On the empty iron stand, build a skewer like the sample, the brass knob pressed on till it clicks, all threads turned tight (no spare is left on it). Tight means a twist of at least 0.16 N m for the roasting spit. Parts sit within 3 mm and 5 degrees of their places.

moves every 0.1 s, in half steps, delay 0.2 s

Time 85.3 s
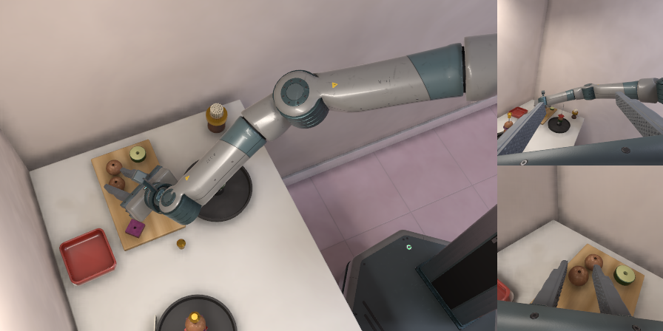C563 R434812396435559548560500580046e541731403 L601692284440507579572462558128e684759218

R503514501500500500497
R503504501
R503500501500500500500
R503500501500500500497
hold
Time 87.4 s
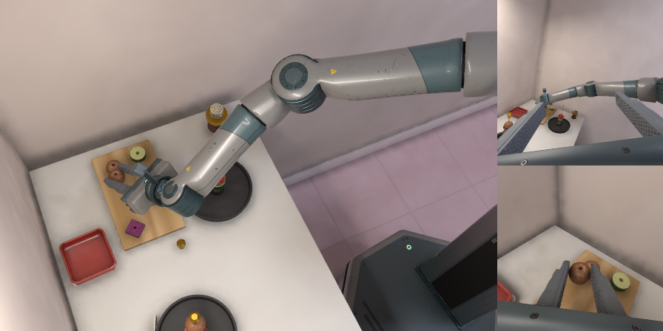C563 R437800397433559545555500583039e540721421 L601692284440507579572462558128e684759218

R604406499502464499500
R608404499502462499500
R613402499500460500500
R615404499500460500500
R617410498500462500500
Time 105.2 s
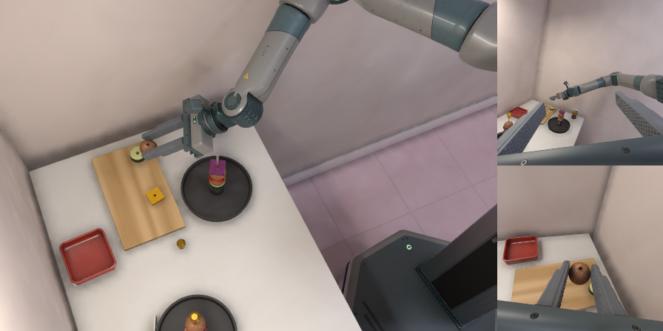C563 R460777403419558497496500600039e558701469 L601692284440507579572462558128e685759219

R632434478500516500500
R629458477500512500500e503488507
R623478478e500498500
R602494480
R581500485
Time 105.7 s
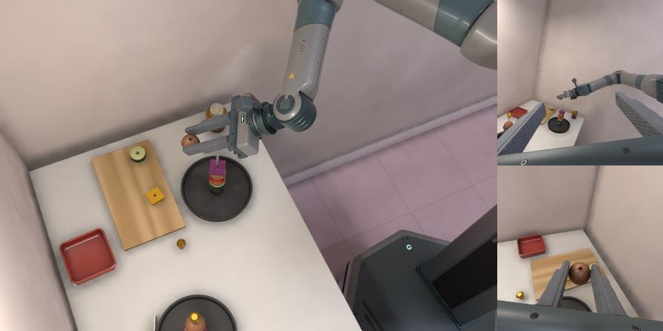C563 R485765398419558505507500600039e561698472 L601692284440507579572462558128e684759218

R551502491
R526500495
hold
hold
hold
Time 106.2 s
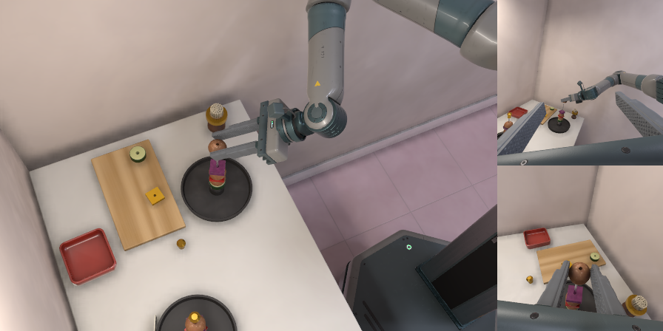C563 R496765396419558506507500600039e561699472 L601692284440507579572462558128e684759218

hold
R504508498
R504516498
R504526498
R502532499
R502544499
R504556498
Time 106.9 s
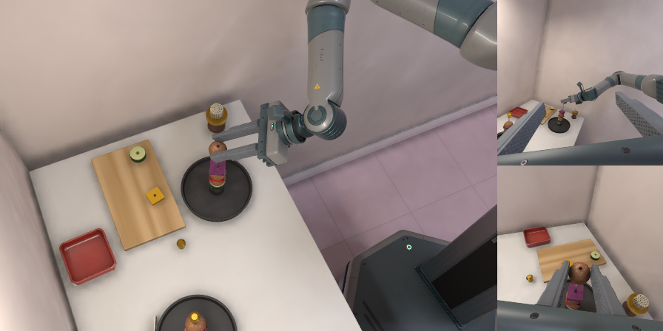C563 R496768396419559506507500600039e561700472 L601692284440507579572462558128e684759218

R504566500
R504566500
R503558501
R503544501
R503528501
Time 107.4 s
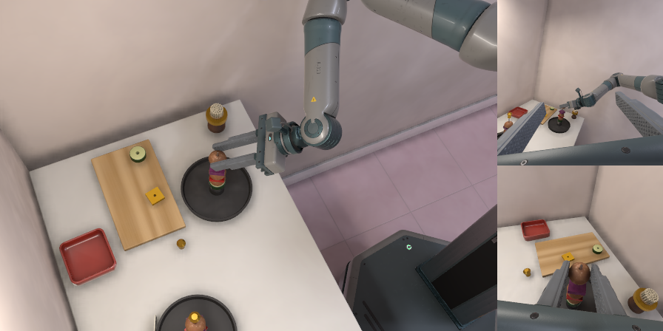C563 R496780396419558506507500600039e559706469 L601692284440507579572462558128e684759218

R504514498500500500509
hold
hold
hold
R522484499
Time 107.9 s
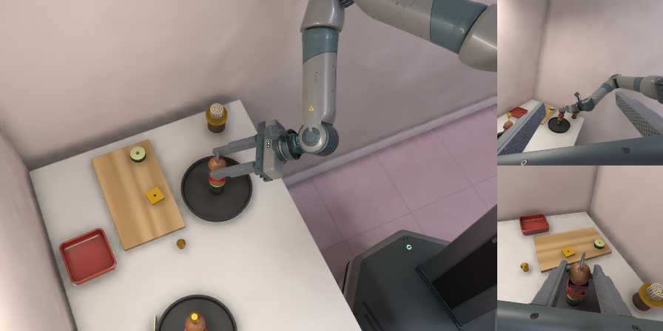C563 R496786396419558506507500600048e559708467 L601692284440507579572462558128e684759218

R543468494
R574456479500498500500
R588456458500496500500e487504486
R574488425499490498500e469524454
R543524397501484497497
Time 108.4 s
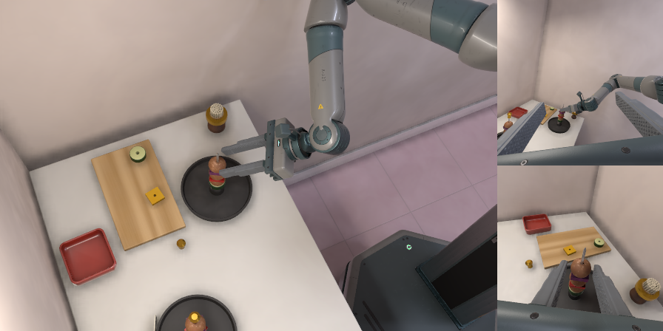C563 R505780393419559505506500600048e559707468 L601692284440507579572462558128e684759218

R497558386501478497500
R459574389501474497500
R427580407500474496497
R411580421500474496500
R404578433500474496497
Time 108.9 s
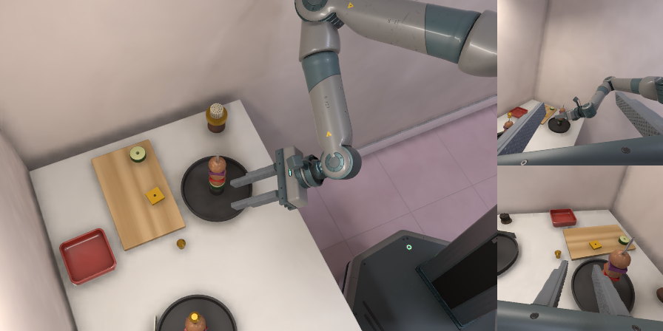C563 R504790373420560494492499600042e552716454 L601692284440507579572462558128e684759218

R406572438498474496500e479514452
R420560450498478496497
R440544463498484496500
R465524478
R483510492
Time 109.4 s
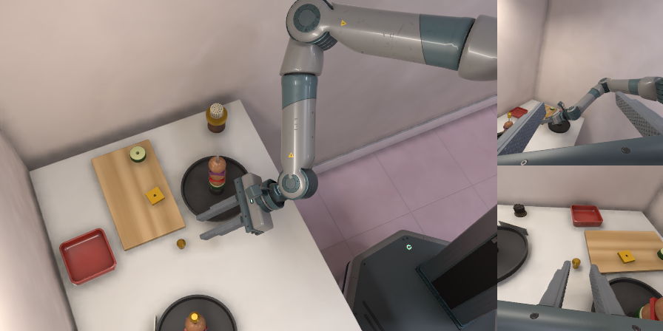C563 R486805361424562482477500597036e548719445 L601692284440508579572462558128e684759218

hold
R500498500
hold
hold
R488506497
R473514494
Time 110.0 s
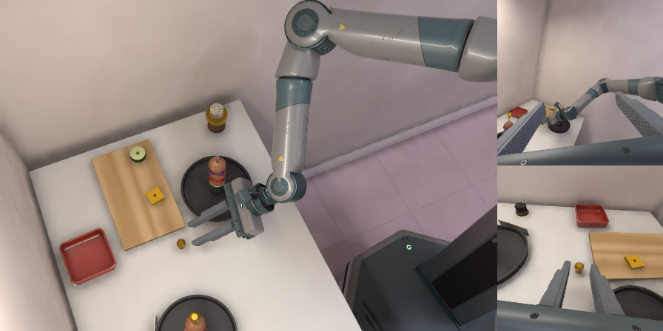C563 R484806359425563481475500597036e547719444 L601692284440507579572462558128e684759218

R458528490
R456536488
R463540490
R475538493
R488536497
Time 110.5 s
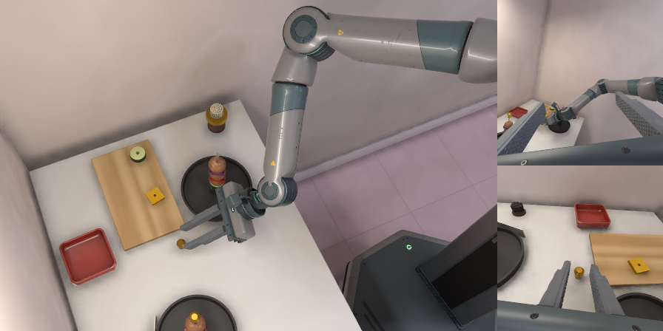C563 R477811358425563481475500597036e546722439 L601692284440507579572462558128e684759218

R496532500
R500522500
R503512501501500502464
R503506501
hold
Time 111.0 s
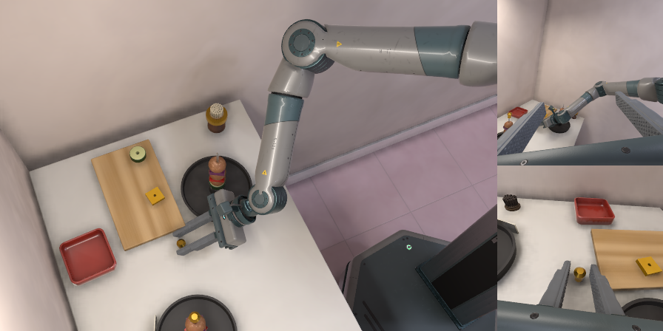C563 R475818357425563481475500597035e546726436 L601692284440507579572462558128e684759218

hold
hold
hold
R503480501
R503452503
R504412509500502500500
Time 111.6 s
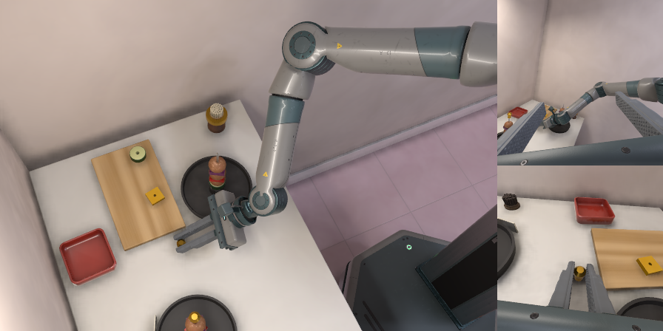C563 R475818357424562481475500597021e547726436 L601692284440507579572462558128e684759218

R510384518500506500500
R518368531500512500500e496430545
R527366547500520500500e499430548
R530368559500524500500
R535370566500528500500
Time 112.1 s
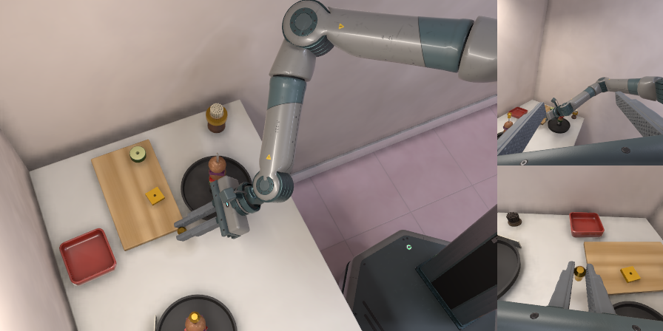C563 R477797361423562485481500598021e546715445 L601692284440507579572462558128e684759218

R534370570500528500500
R538372573500528500500
R544384583500526500500
R551402593500524500500
R557434602500518500500
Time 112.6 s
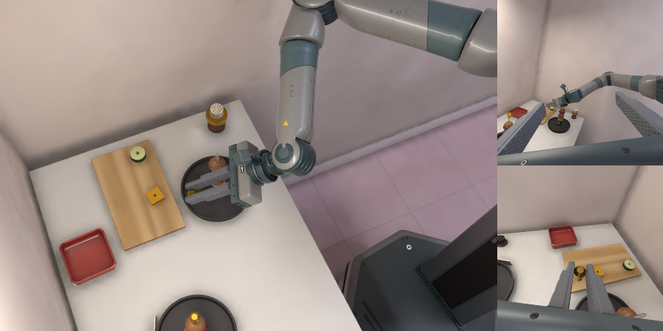C563 R484771375422563499499500600021e549703456 L601692284440507579572462558128e684759218

R557464602500512500500
R551486587
R540498568
R526502541
hold
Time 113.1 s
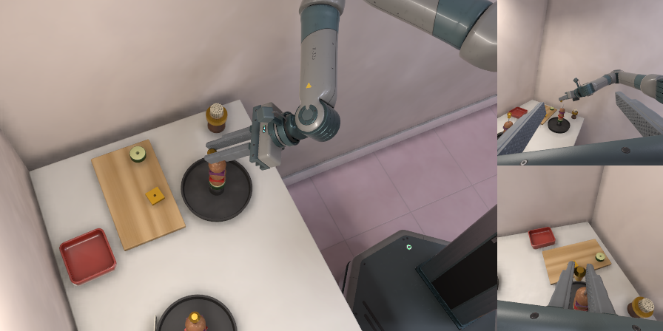C563 R494763394422563505507501600021e559698471 L601692284440507579572462558128e684759218

hold
hold
hold
hold
R503504501
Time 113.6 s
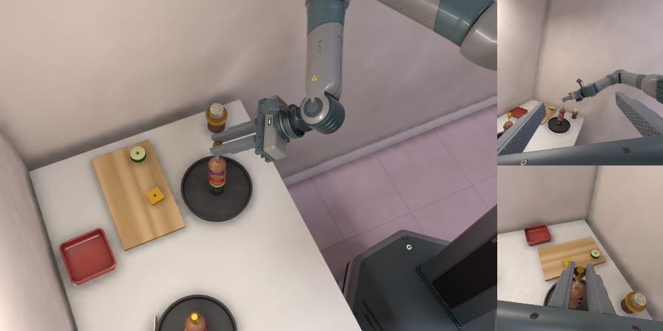C563 R496764396422563506507500600021e561697473 L601692284440507579572462558128e684759218

R503512501
R503518501
R502522499
R502520499
R504518498
R504512500
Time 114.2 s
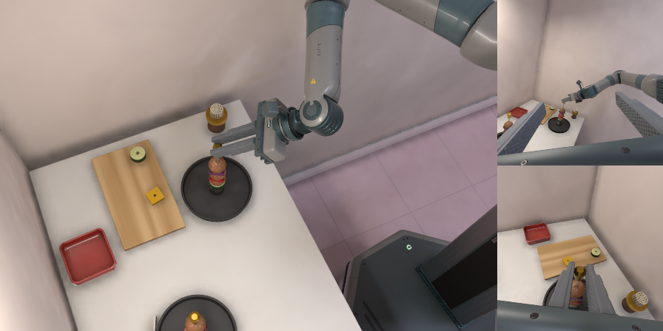C563 R495768396422563506507500600021e561698472 L601692284440507579572462558128e684759218

hold
hold
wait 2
R503504501e494500492
R503512501e493502490
R503518501e493506488
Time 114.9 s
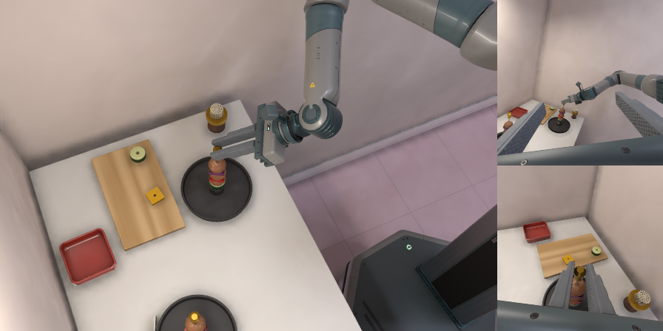C563 R496769396422563505507500600021e561699472 L601692284440507579572462558128e684759218

R503524501502500499500e491506489
R503530501
R503536501
R503534501
hold
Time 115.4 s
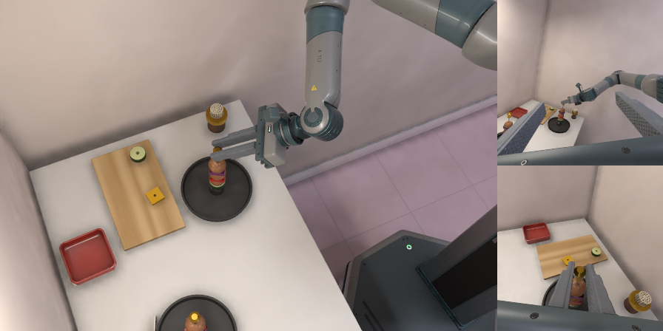C563 R496771396421561506508500600022e560699470 L602692284440507579572462558128e684759218

hold
hold
R503512501
R503504501
R503500501
R503494501
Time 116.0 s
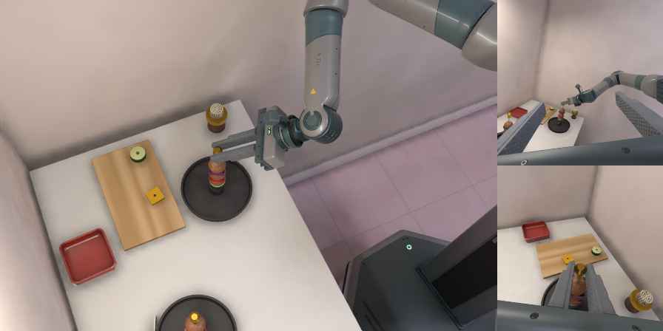C563 R496772396421561506508500600021e559700470 L601692284440507579572462558128e684759218

hold
hold
hold
R503494501501500502519
hold
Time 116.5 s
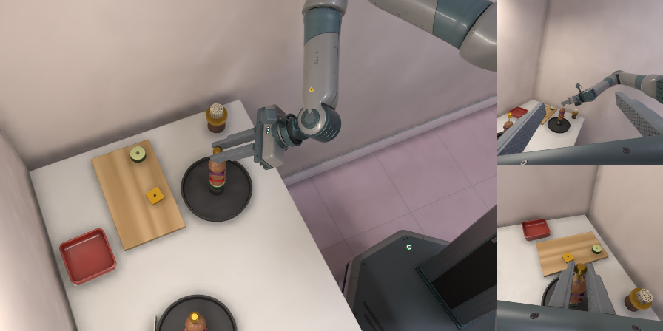C563 R496772396423563506507500600021e560699471 L601692284440507579572462558128e684759218

hold
R504498500500500500500
R502486499
R502464499
R502430499
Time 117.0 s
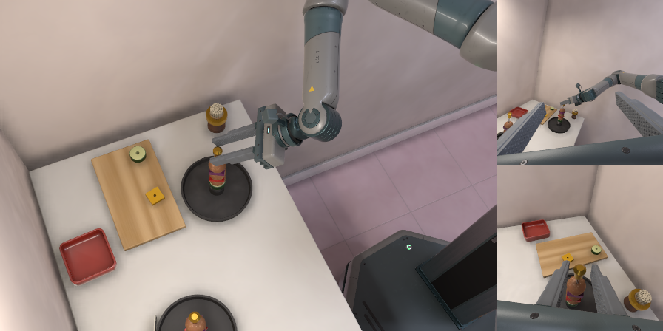C563 R496772396422562506508500600040e560699471 L601692284440507579572462558128e684759218

R502398499
R504376498500500500520
R504366500
R504378500
R503402501
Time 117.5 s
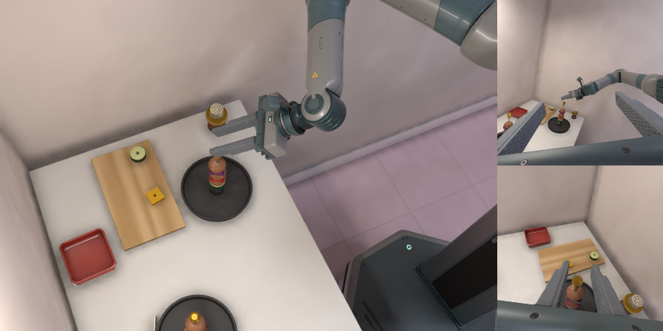C563 R495756396422563506508500600060e562693474 L601692284440507579572462558128e684759218

R502434499
R502464499
R502482499
hold
hold
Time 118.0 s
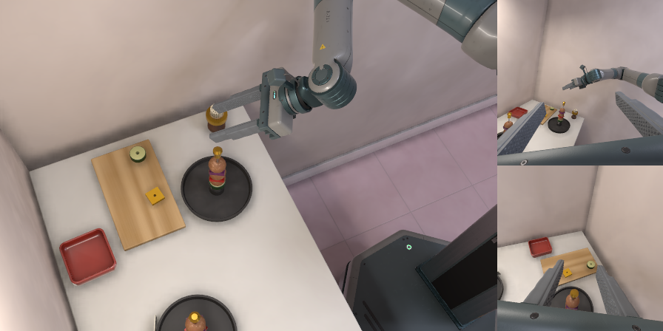C563 R495739396422563506507500600060e563690475 L601692284440507579572462558128e684759218

hold
hold
hold
hold
hold
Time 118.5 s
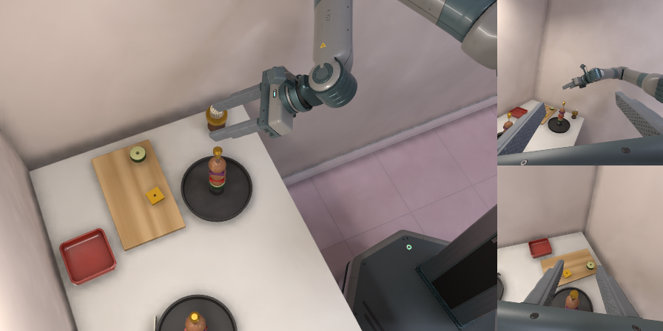C563 R496739396422563506508500600060e563690475 L601692284440507579572462558128e684759218

hold
hold
hold
hold
hold
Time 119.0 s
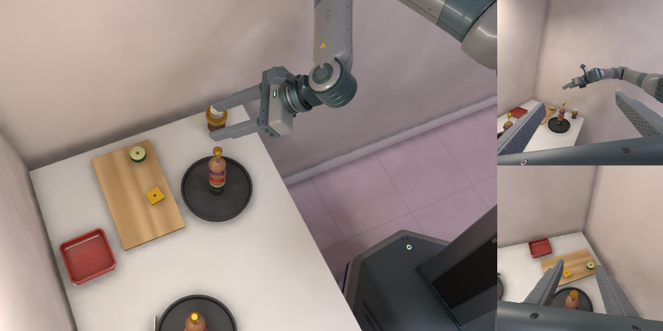C563 R495739396422563506508500600060e563690475 L601692284440507579572462558128e684759218

done
